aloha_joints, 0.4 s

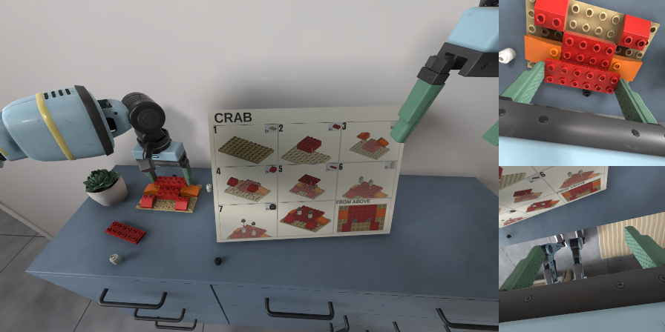R joints 156 48 -84 104 -63 111 -118, 458 -242 306, 0 0 -100, 0 -100 0, 110. L joints 132 40 -102 86 95 -82 -137, 600 247 42, 1 0 -100, 4 100 0, 95. Torso joints 252. Base. Camera 243 4 437, 73 4 -68, 5 -100 0
[2.307, 0.697, -1.779, 1.505, 1.651, -1.426, -2.383, 0.86, 2.715, 0.834, -1.464, 1.811, -1.097, 1.940, -2.056, 1.00, 0.252, 0.000, 0.000, 0.000]

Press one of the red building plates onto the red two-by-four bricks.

[2.281, 0.694, -1.783, 1.494, 1.636, -1.407, -2.388, 0.74, 2.713, 0.830, -1.466, 1.805, -1.099, 1.940, -2.059, 1.00, 0.251, 0.000, 0.000, 0.000]
